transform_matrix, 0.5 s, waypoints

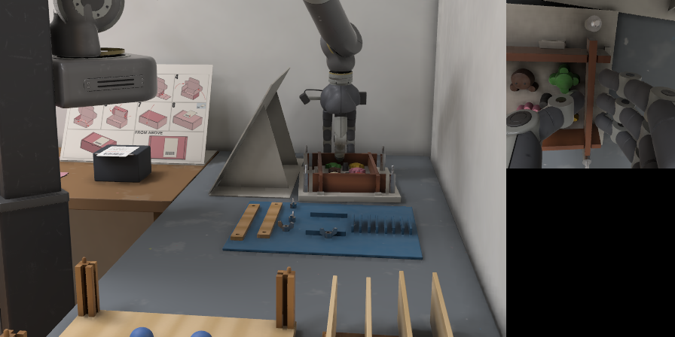R 746 81 70, 6 7 -100, 61 78 9, 13, tips 0 -19 176, 30 17 178, 0 17 178, -30 18 178. Base. Camera -451 -1319 453, 54 81 -23, 83 -55 -1
matrix: -0.786 0.615 0.064 0.746 0.618 0.783 0.070 0.081 -0.007 0.094 -0.996 0.070; gripper: 0.013; thumb: 0.000 -0.019 0.176; index: 0.030 0.017 0.178; middle: 0.000 0.017 0.178; ring: -0.030 0.018 0.178
base: 0.000 0.000 0.000

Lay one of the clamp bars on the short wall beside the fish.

matrix: -0.732 0.678 0.063 0.726 0.681 0.729 0.066 0.072 -0.001 0.092 -0.996 0.094; index: 0.030 0.018 0.178; middle: 0.000 0.016 0.178
